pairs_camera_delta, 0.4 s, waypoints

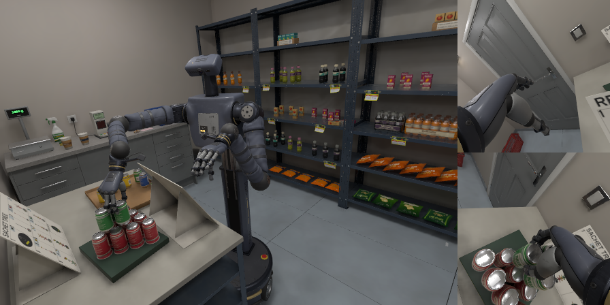R -422 209 955, 9 93 35, -20 36 -91, 45, tips 15 16 124, 24 76 125, 6 75 125, -10 42 56, -22 42 51. L -90 79 873, -18 96 -19, 42 25 87, 96, tips 15 12 123, 21 -106 124, 4 -106 125, -13 -107 122, -28 -104 102. Base. Camera 694, -9 -93 -34

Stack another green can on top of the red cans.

R: position x=-3 y=+9 z=+3 grip=-15 thumb thumb_x=+3 thumb_y=+27 thumb_z=-6 index index_x=-1 index_y=-14 index_z=-3 middle middle_x=+0 middle_y=-12 middle_z=-4 ring ring_x=+0 ring_y=+0 ring_z=+1 little little_x=+0 little_y=+0 little_z=+0 | L: position x=+0 y=+0 z=+0 rotation rx=+0.1 ry=+0.0 rz=-0.1 | base forward=+0 left=+0 turn_left=+0.0
